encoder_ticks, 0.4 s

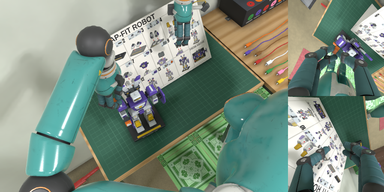R joints 91 55 -62 94 -79 92 95, 482 -124 232, -3 16 -99, -81 57 12, 34, tips 0 -26 146, 12 25 147, -12 25 146. L joints 100 67 -65 106 -75 101 -4, 430 199 289, 0 5 -100, 38 -92 -4, 0, tips 0 9 145, 12 -11 148, -12 -3 144. Torso joints 477. Base. Camera 92 311 898, 41 -25 -88, -69 -72 -12
3089,2670,1340,3114,1144,3095,3131,34,0,-26,146,12,25,147,-12,25,146,3183,2805,1303,3254,1195,3200,2000,0,0,9,145,12,-11,148,-12,-3,144,477,0,0,2048

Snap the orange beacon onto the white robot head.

3090,2669,1340,3115,1144,3095,3132,34,0,-25,145,12,26,147,-12,25,147,3193,2698,1295,3248,1178,3187,2023,0,0,2,142,12,1,143,-12,-2,144,477,0,0,2048
